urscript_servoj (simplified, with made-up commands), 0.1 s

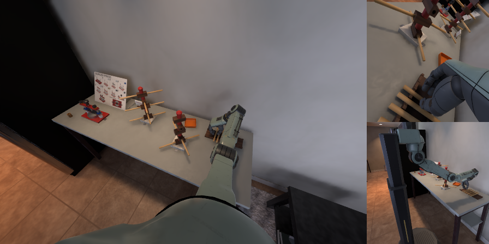R joints 5 50 46 29 -94 -93, 759 35 59, 8 -14 -99, 1 99 -14, 18, tips 20 38 149, 30 74 150, 8 74 150, -13 49 80. Torso joints 596. Base. Head 23 46. Camera 104 32 798, 64 27 -72, 39 -92 0
servoj([0.0807, 0.8806, 0.8089, 0.5108, -1.6430, -1.6209])
rq_move(216)
set_thumb([0.020, 0.038, 0.149])
set_index([0.030, 0.074, 0.150])
set_middle([0.008, 0.074, 0.150])
set_ring([-0.013, 0.049, 0.080])
set_torso([0.596])
set_base([0.000, 0.000, 0.0000])
set_head([0.4008, 0.8000])

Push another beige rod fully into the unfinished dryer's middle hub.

servoj([0.0758, 0.8914, 0.7467, 0.5086, -1.5984, -1.6446])
set_middle([0.008, 0.074, 0.149])
